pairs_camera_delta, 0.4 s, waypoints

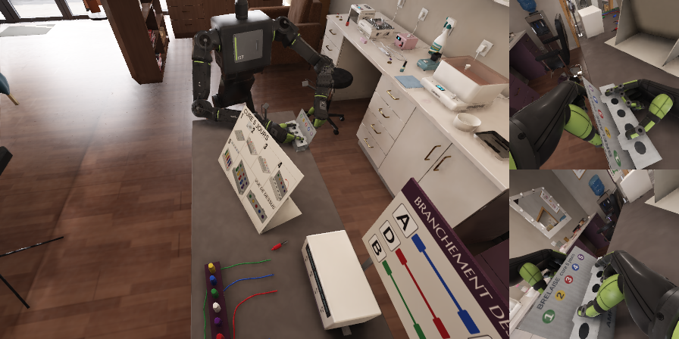R 216 -187 1199, 95 -3 30, 22 75 -63, 63, tips 15 -8 123, 15 98 125, 6 43 74, -10 40 66, -22 39 60. L 267 -211 1186, -36 66 66, -23 -75 63, 66, tips 15 12 123, 16 -95 127, 6 -44 74, -10 -40 66, -21 -39 60. Base. Camera 842, 0 -65 -76

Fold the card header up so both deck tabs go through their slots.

R: position x=+0 y=+2 z=+2 rotation rx=+0.4 ry=-0.5 rz=-0.2 grip=+4 thumb thumb_x=+0 thumb_y=-3 thumb_z=+0 index index_x=-1 index_y=+1 index_z=+0 middle middle_x=+0 middle_y=+0 middle_z=-1 ring ring_x=+1 ring_y=+0 ring_z=+0 little little_x=+0 little_y=+0 little_z=+0 | L: position x=-6 y=+1 z=+1 rotation rx=-1.0 ry=-2.4 rz=+2.1 grip=+1 thumb thumb_x=+0 thumb_y=+0 thumb_z=+0 index index_x=+0 index_y=-3 index_z=-1 middle middle_x=+0 middle_y=-1 middle_z=+0 ring ring_x=+0 ring_y=+0 ring_z=+1 little little_x=+0 little_y=+0 little_z=+0
